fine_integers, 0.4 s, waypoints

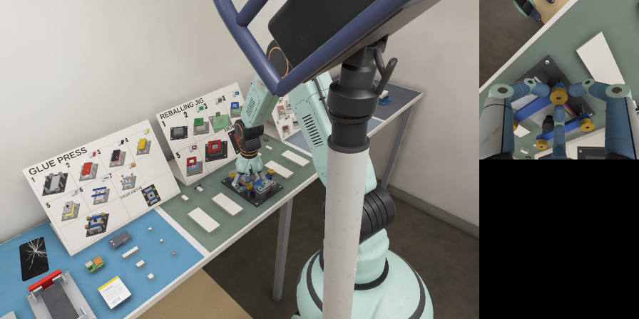R 392 -138 57, -1 0 -100, 96 27 -1, 34, tips 0 -25 133, 22 12 133, -21 13 132. Base. Camera -145 566 839, 51 -62 -59, -78 -63 -1
39168,-13799,5713,-18990,-24983,80,3379,0,-2498,13256,2177,1238,13277,-2117,1262,13241,0,0,0

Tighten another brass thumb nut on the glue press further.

39144,-13805,5136,-16796,-26501,81,3351,0,-2385,13137,2199,1257,13291,-2072,1297,13210,4,6,0
